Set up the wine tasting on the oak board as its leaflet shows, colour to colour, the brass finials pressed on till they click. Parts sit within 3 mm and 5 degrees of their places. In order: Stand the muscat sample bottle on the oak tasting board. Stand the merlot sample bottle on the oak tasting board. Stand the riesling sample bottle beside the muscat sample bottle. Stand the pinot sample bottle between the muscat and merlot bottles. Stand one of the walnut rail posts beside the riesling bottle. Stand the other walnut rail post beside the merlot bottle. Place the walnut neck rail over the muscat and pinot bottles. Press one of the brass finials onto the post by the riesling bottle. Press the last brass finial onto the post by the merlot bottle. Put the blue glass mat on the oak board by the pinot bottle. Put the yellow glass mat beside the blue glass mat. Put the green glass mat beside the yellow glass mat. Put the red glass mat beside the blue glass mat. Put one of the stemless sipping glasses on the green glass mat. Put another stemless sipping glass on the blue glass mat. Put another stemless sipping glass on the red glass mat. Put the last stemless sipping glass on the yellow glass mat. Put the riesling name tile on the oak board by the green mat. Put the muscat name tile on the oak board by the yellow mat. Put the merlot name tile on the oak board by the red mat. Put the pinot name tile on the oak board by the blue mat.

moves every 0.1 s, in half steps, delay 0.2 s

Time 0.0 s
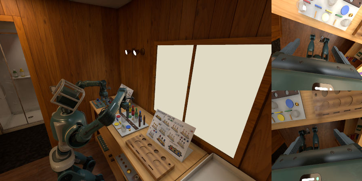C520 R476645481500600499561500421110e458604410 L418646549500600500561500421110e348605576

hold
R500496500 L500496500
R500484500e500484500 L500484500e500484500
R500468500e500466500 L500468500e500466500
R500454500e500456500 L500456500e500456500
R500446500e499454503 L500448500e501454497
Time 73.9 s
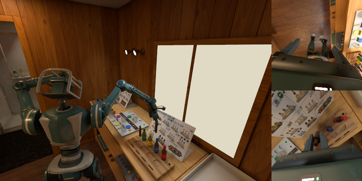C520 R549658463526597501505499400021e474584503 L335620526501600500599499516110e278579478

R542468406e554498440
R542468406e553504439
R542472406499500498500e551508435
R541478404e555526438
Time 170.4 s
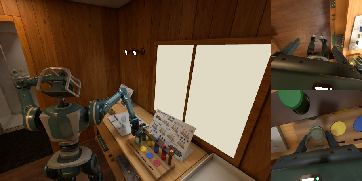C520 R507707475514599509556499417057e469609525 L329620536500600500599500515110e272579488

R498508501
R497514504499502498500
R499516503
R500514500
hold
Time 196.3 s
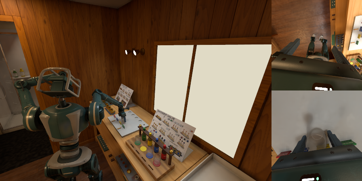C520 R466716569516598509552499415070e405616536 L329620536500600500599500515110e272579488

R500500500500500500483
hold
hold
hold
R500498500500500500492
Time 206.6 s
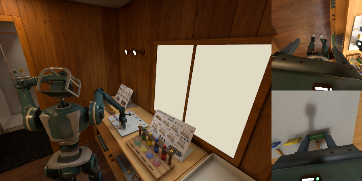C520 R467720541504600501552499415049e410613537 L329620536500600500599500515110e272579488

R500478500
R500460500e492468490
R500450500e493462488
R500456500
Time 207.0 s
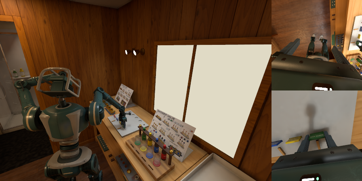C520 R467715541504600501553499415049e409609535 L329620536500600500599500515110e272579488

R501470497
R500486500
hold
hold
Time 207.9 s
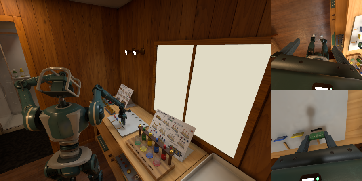C520 R467708538504600501553499415049e408603533 L329620536500600500599500515110e272579488

R510496394e536486503
R515496391
R519496391498498501500
R525498392
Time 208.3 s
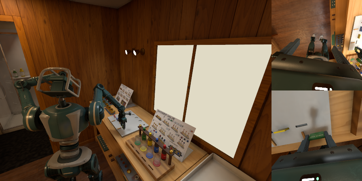C520 R469707517503600501553499415049e415601534 L329620535500600500599499515110e272579488

R533498395
R541496397
R553496402498498501500e614536499
R560498407498496501500
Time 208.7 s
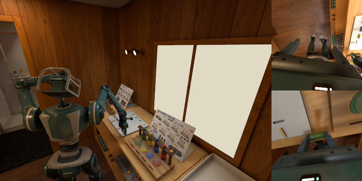C520 R474706494502600501554499416049e433607537 L329620536501600500599499515110e272579488

R565500411
R564504418
R547512440
R528518464
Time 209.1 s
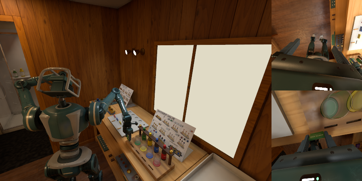C520 R487705473501600500555500417049e459616532 L329620536501600500599499515110e272579488

R513514486
hold
R498500501
hold
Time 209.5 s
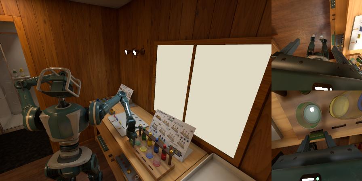C520 R493708466502600500555499417049e466619529 L329620536500600500599499515110e272579488

hold
R501508502501498497500
R499516503
R500518500
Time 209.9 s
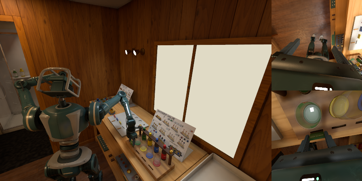C520 R493708467502600500555499417049e466619529 L329620535500600500599500515110e272579488

R500516500
R500518500
R500518500
R500510500
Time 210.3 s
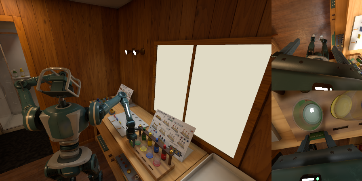C520 R493712467503600500556499417049e467621528 L329620535500600500599500515110e272579488

R500504500
hold
hold
R500500500500500500515
hold
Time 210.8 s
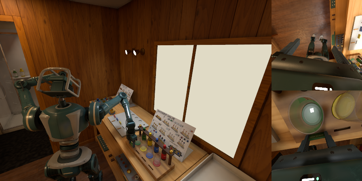C520 R493714467503600501556499417049e468622528 L329620535500600500599500515110e272579488

hold
hold
R500498500
R500482500
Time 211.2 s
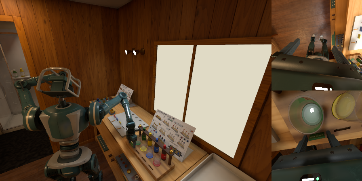C520 R493714467503600501556499417064e468622528 L329620535500600500599500515110e272579488

R497462504
R490436515
R479420528
R460436552
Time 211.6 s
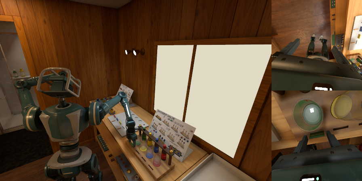C520 R492708467503600500556499417064e463618530 L329620535500600500599500515110e272579488

R445464574
R437490583500502500500
R434508587
R438514590
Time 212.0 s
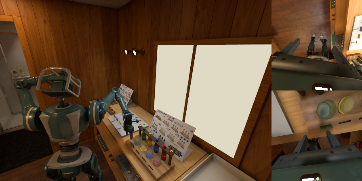C520 R483697480503600500556499417064e439609536 L329620536500600500599500515110e272579488

R443514591
R448514595501502502500
R452514598
R459514599e427488476
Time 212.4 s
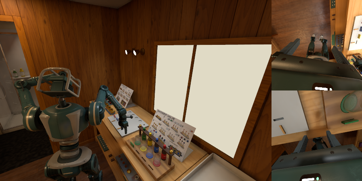C520 R470700500504600500555498417064e412605535 L329620536500600500599500515110e272579488

R464514600e445492480
R471514603501502502500
R476514605
R479514606
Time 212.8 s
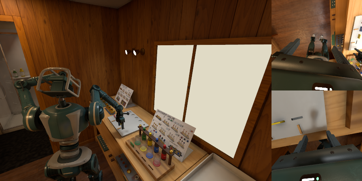C520 R462703522504600500554498416064e399604531 L329620535500600500599500515110e272578488

R480514605502502499500
R484516603
R485520596
R489524570e510524510
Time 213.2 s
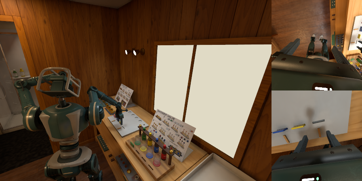C520 R458706545504600501553499415064e395609531 L329620535500600500599500515110e272579488

R493526541
R497516515
R500504504500502500500
hold
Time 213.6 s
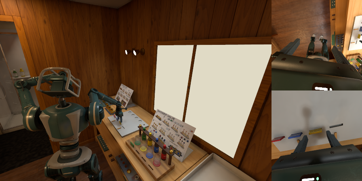C520 R456712559504600501553499415064e397614532 L329620536500600500599500515110e272579488

hold
hold
hold
R500518500
R503536501
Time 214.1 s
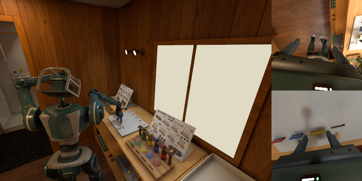C520 R456712559504600501553499415064e397614532 L329620535500600500599500515110e272579488

R503540501
R501532502
R498518501
hold
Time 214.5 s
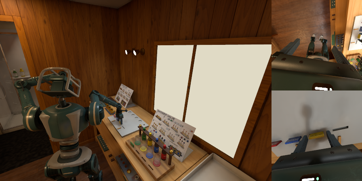C520 R457719559504600501553499415064e398619534 L329620536500600500599500515110e272579488

hold
R500498500501500502460
R500498500501500502460
R500500500500500500460
R500500500500500500460
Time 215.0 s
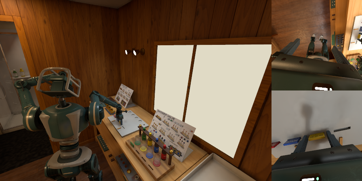C520 R456720559503600501553499415057e399619534 L329620536500600500599500515110e272579488

R500500500500500500490
R502500499500500500490
R502500499500500500490
R500490500
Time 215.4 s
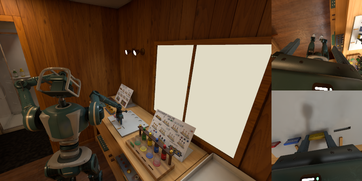C520 R456720559503600501553499415049e399619534 L329620536500600500599500515110e272579488

R500478500
R500460500e494474494
R500450500e492464490
R500456500e492470490
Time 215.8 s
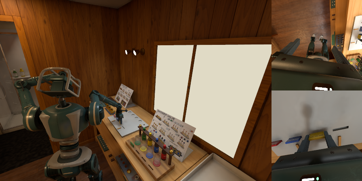C520 R456715559503600502553500415049e398616533 L329620536500600500599500515110e272579488

R500470500
R500486500
hold
R500500500
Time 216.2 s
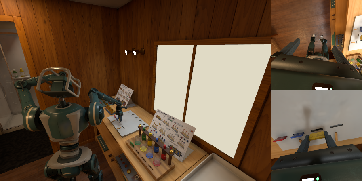C520 R456708559503600502553500415049e397612532 L329620535500600500599500515110e272579488

hold
R501500497
R504498482
R509496463
R516494434
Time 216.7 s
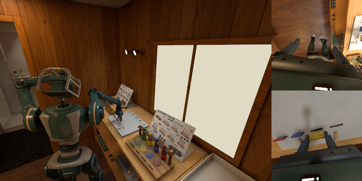C520 R457708557503600501553499415049e397611532 L329620536500600500599500515110e272579488

R522492408e507472496
R525490397499498498500e515472498
R527490396
R528490393
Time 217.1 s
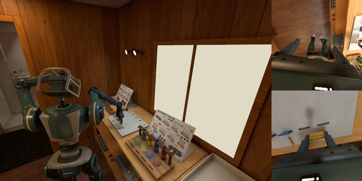C520 R461706539503600502553500415049e398606531 L329620535500600500599500515110e272579488

R528490393500500500500
R528490395500498500500
R534490396
R539490398e581506519
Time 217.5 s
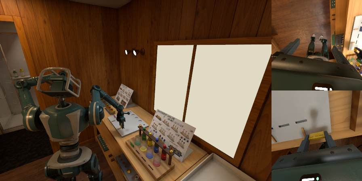C520 R466704516504600502554500416049e406604533 L329620535500600500599500515110e272579488

R543490401
R548490400
R551490403500498500500
R556490407
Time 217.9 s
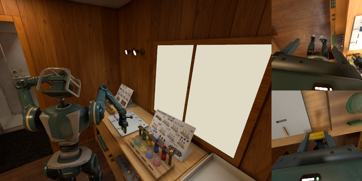C520 R475701493503600501554500416049e426607537 L329620535501600500599499515110e272579488

R560490407497498499500
R564490409
R565490411
R565492411
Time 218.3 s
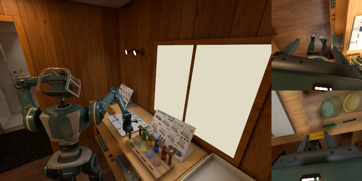C520 R488699473503600501555499416049e453614534 L329620536501600500599499515110e272579488

R564498414499498498500
R559520421
R550542433
R532550459
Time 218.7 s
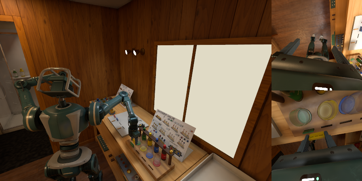C520 R501700454503600501556499417049e476620521 L329620535501600500599499515110e272579488

R513544486
R502524499
R498508501500500500500
hold
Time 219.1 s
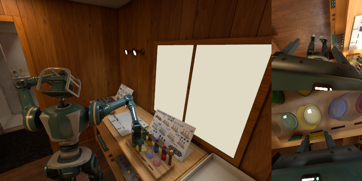C520 R505708449503600501556499417049e484623515 L329620536500600500599499515110e272579488

hold
R498508501
R497514502
R498518501
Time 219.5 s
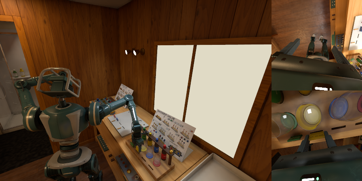C520 R505709449503600501556499417049e484623514 L329620536500600500599500515110e272579488

R498518501
R500518500
R500518500
R501512502
